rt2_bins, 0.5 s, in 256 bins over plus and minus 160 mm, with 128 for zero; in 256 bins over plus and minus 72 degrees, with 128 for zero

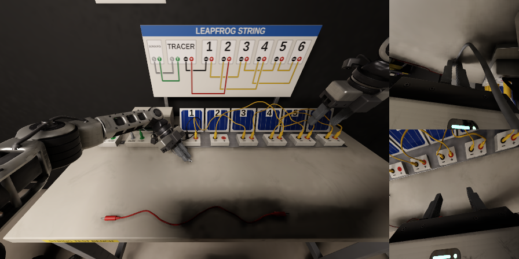R 468 -390 217, 26 0 -97, 0 -100 0, 59. L 502 34 17, -36 -61 -70, 86 -50 0, 11. Base. Head 0 37. Camera 127 0 439, 80 0 -60, 0 -100 0

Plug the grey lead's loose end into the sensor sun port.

0 128 128 128 128 128 128 119 128 132 144 130 125 127 242 128 128 128 128 128
